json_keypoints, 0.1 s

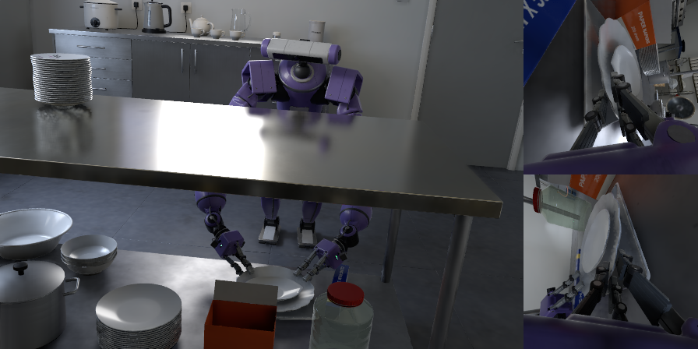R 786 -132 55, 61 65 -45, -23 -40 -89, 7. L 786 75 55, 61 -66 -45, 22 -40 89, 13. Camera 2426 11 989, -95 -7 -32, -9 99 6
{"right": {"points": [712.7, -209.3, 109.3, 789.4, -126.3, 66.8, 783.1, -137.0, 43.1]}, "left": {"points": [713.3, 153.4, 108.9, 790.0, 68.1, 69.9, 782.6, 81.4, 40.5]}}

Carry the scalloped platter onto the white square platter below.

{"right": {"points": [712.9, -207.8, 105.8, 789.0, -126.6, 59.7, 784.6, -135.0, 42.1]}, "left": {"points": [714.0, 150.5, 106.2, 790.0, 69.3, 60.0, 785.8, 77.8, 42.4]}}
